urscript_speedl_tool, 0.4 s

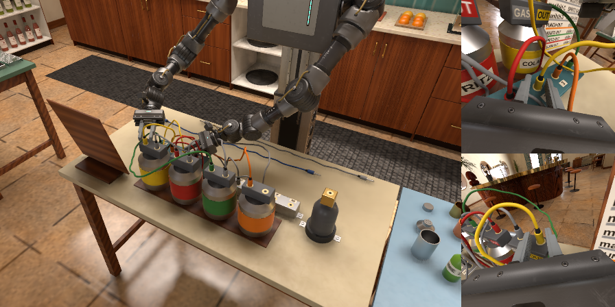R -309 725 982, 0 23 -97, -100 0 0, 28. L -178 847 1042, -91 36 -22, -23 0 97, 28. Base. Camera 935, 0 63 77, 100 0 0

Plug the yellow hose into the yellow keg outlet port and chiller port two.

speedl(in_tool([0.011, 0.000, -0.056, -0.01, -0.01, -0.01]), a=5) # right
rq_move(189) # right
speedl(in_tool([0.017, -0.001, -0.052, 0.01, -0.01, 0.01]), a=5) # left
rq_move(189) # left
set_base([0.000, 0.000, 0.000])
